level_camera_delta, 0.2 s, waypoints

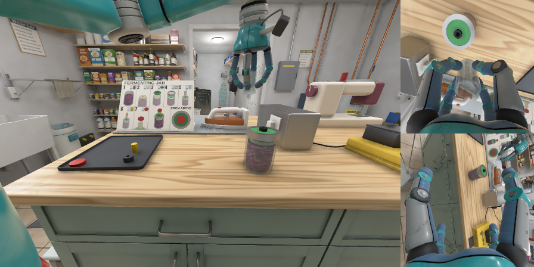R 387 -68 -32, -53 54 65, 68 -19 71, 126, tips 0 -73 123, 72 0 123, 0 72 123, -72 0 123. L 133 -6 385, 11 98 13, -49 17 -85, 27, tips 0 20 122, 20 0 122, 0 -20 123, -21 0 123. Base. Head 40 19. Camera 244, 0 33 94, 100 0 0

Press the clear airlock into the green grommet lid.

R500500500500500500500 L538514499490500509485t500474483i466500476m499537473r535500474 B500500500 E499500
